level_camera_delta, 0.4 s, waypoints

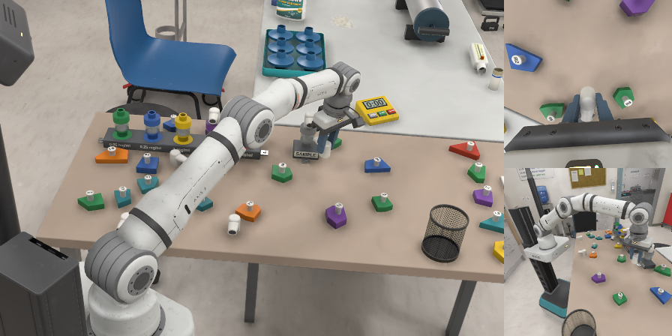R 257 1012 1540, -8 99 10, -77 1 -64, 28. Base. Camera 1109, 3 58 81, 100 -5 0

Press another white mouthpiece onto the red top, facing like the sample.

R430471487500449500487 B500500500
